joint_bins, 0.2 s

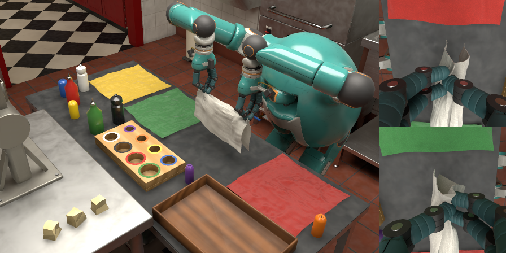R joints 137 66 -75 108 -63 98 75, 439 -117 185, -1 1 -100, -100 -1 1, 0, tips 0 5 141, 12 15 144, -12 12 146. L joints 140 63 -78 108 -61 96 77, 432 95 186, 0 -1 -100, 100 0 0, 0, tips 0 8 144, 12 -1 144, -12 -1 146. Torso joints 363. Base. Camera 1254 830 902, -51 -64 -57, -78 62 0

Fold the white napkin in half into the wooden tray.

128 128 128 128 128 128 128 0 128 128 128 128 128 128 128 128 128 128 128 128 128 128 128 128 1 128 128 128 128 128 128 128 128 128 128 130 136 129
